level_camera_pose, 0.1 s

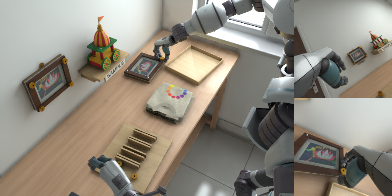R 82 1059 1416, 2 100 1, -67 1 74, 36, tips 21 30 153, 34 87 155, 9 86 154. L -171 865 517, -56 64 53, 46 77 -44, 24, tips 21 -35 153, 30 -80 155, 6 -80 155. Base. Camera 1112, -1 71 71, 100 1 0
R520765604502600501433501574036t500500500i500500500m500500500 L457716379444564553546577456024t500500500i500500500m500500500 B500500500

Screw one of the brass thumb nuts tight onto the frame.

R520765604501600500416501555035
